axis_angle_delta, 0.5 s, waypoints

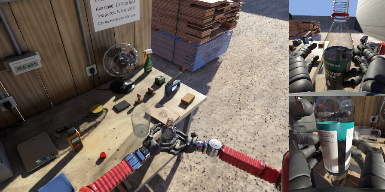R 500 245 1017, 16 99 0, 99 -16 0, 65, tips 18 -42 147, 18 39 146, -18 39 146, -18 -42 146. L 496 256 1080, 72 -69 0, -69 -72 0, 98, tips 18 57 147, 18 -57 147, -18 -57 147, -18 57 147. Camera -101 345 1822, 77 3 -64, 5 -100 0

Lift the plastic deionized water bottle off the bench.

right position: 0.5 -2.3 0.1; rotation: -0.01 0.09 -1.00 0.5; gripper: 5.1; thumb: 0.0 1.2 -0.2; index: 0.0 -2.4 -0.5; middle: 0.0 -2.5 -0.6; ring: 0.0 2.7 -0.5
left position: -3.7 3.6 0.1; gripper: 12.6; thumb: 0.0 1.5 0.0; index: 0.0 -1.7 0.0; middle: 0.0 -1.7 0.0; ring: 0.0 1.7 0.0
